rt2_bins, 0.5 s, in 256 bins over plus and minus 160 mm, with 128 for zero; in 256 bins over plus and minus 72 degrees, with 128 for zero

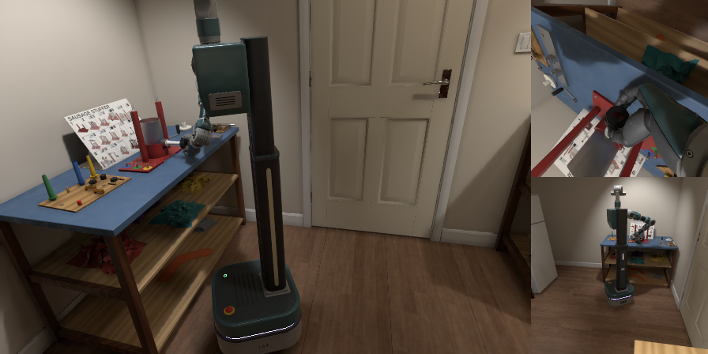R 228 -447 840, 63 -77 9, -14 -22 -96, 43, tips 15 17 124, 24 75 125, 7 76 125, -10 43 56, -22 42 51. Base. Camera 89 1136 1349, -15 -89 -43, -98 19 -7

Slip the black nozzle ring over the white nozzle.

0 137 124 128 128 128 128 179 128 128 128 128 128 128 128 128 128 128 128 128 128 128 128 128 128 128
